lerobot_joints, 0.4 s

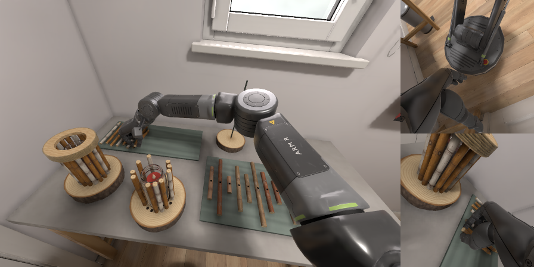R joints 107 16 -106 69 105 -42 -14, 631 15 841, 8 -4 -100, 47 88 0, 2, tips 15 34 125, 16 58 126, 6 44 72, -10 40 64, -21 39 58. L joints 12 62 -43 137 50 -85 -54, 220 263 639, 16 45 -88, 38 79 48, 96, tips 15 12 123, 21 -106 124, 4 -106 125, -13 -107 122, -28 -104 102. Torso joints 181. Base. Head -24 32. Camera 159 -35 1271, 67 -35 -65, -40 -91 7
{"right_j1.pos": 106.8, "right_j2.pos": 16.3, "right_j3.pos": -105.8, "right_j4.pos": 69.4, "right_j5.pos": 105.0, "right_j6.pos": -42.4, "right_j7.pos": -14.1, "right_grip.pos": 2, "right_thumb_x.pos": 14.8, "right_thumb_y.pos": 34.1, "right_thumb_z.pos": 124.6, "right_index_x.pos": 15.7, "right_index_y.pos": 58.0, "right_index_z.pos": 125.8, "right_middle_x.pos": 5.8, "right_middle_y.pos": 43.8, "right_middle_z.pos": 72.1, "right_ring_x.pos": -9.6, "right_ring_y.pos": 40.4, "right_ring_z.pos": 63.8, "right_little_x.pos": -21.2, "right_little_y.pos": 39.0, "right_little_z.pos": 58.2, "left_j1.pos": 11.9, "left_j2.pos": 61.8, "left_j3.pos": -42.9, "left_j4.pos": 137.5, "left_j5.pos": 50.5, "left_j6.pos": -85.1, "left_j7.pos": -54.2, "left_grip.pos": 100, "left_thumb_x.pos": 15.1, "left_thumb_y.pos": 12.0, "left_thumb_z.pos": 123.1, "left_index_x.pos": 21.1, "left_index_y.pos": -105.7, "left_index_z.pos": 124.2, "left_middle_x.pos": 4.0, "left_middle_y.pos": -106.2, "left_middle_z.pos": 125.3, "left_ring_x.pos": -12.5, "left_ring_y.pos": -106.9, "left_ring_z.pos": 121.5, "left_little_x.pos": -28.1, "left_little_y.pos": -104.4, "left_little_z.pos": 102.2, "t1.pos": 181.0, "forward.pos": 0.0, "left.pos": 0.0, "turn_left.pos": 0.0, "pan.pos": -24.2, "tilt.pos": 32.0}

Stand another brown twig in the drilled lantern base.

{"right_j1.pos": 111.1, "right_j2.pos": 16.2, "right_j3.pos": -107.4, "right_j4.pos": 71.6, "right_j5.pos": 99.8, "right_j6.pos": -42.3, "right_j7.pos": -10.5, "right_grip.pos": 0, "right_thumb_x.pos": 15.0, "right_thumb_y.pos": 36.6, "right_thumb_z.pos": 124.0, "right_index_x.pos": 15.9, "right_index_y.pos": 56.0, "right_index_z.pos": 125.2, "right_middle_x.pos": 5.8, "right_middle_y.pos": 43.5, "right_middle_z.pos": 72.5, "right_ring_x.pos": -9.6, "right_ring_y.pos": 40.4, "right_ring_z.pos": 63.5, "right_little_x.pos": -21.0, "right_little_y.pos": 39.0, "right_little_z.pos": 58.2, "left_j1.pos": 11.9, "left_j2.pos": 61.8, "left_j3.pos": -42.9, "left_j4.pos": 137.5, "left_j5.pos": 50.5, "left_j6.pos": -85.1, "left_j7.pos": -54.1, "left_grip.pos": 100, "left_thumb_x.pos": 15.1, "left_thumb_y.pos": 12.0, "left_thumb_z.pos": 123.1, "left_index_x.pos": 21.1, "left_index_y.pos": -105.6, "left_index_z.pos": 124.2, "left_middle_x.pos": 4.0, "left_middle_y.pos": -106.2, "left_middle_z.pos": 125.3, "left_ring_x.pos": -12.5, "left_ring_y.pos": -106.9, "left_ring_z.pos": 121.5, "left_little_x.pos": -28.1, "left_little_y.pos": -104.4, "left_little_z.pos": 102.2, "t1.pos": 181.0, "forward.pos": -0.1, "left.pos": 0.1, "turn_left.pos": 0.0, "pan.pos": -24.2, "tilt.pos": 32.0}
